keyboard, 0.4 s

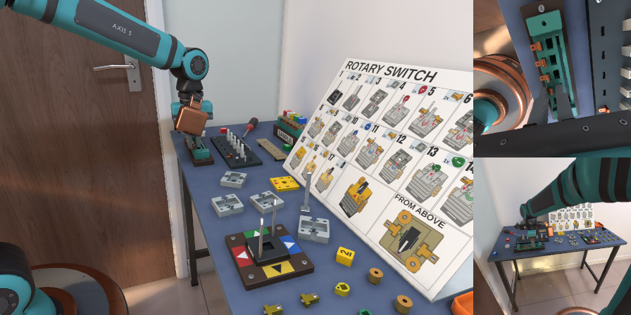R -127 297 778, 0 100 0, 95 0 31, 14. Camera 1119, 0 40 91, 100 0 0

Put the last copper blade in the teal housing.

> d53 r7 s19
